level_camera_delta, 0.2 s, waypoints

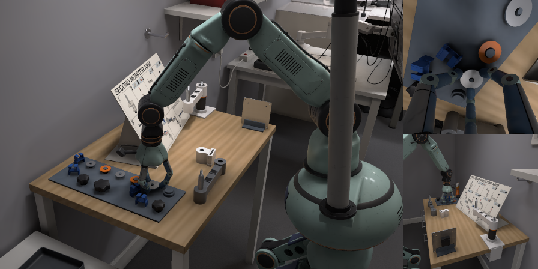R -120 727 1001, 0 100 0, 45 0 90, 37, tips 0 -26 146, 24 13 147, -23 13 146. Base. Camera 1529, 2 48 88, 100 -5 0

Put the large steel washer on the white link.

R501488504500500500485t500507498i491494497m507496497
